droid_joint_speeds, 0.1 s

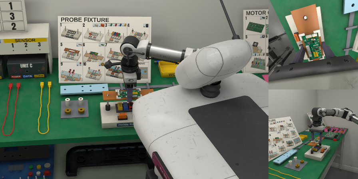R joints 54 108 -81 107 -70 93 -20, 702 19 107, 0 0 -100, 97 -25 0, 57. Torso joints 505. Camera -642 568 1205, 74 -32 -60, -37 -93 3

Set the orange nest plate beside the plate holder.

[-0.01, 0.03, 0.03, -0.03, 0.04, 0.03, -0.01, 0.55, 0.000]
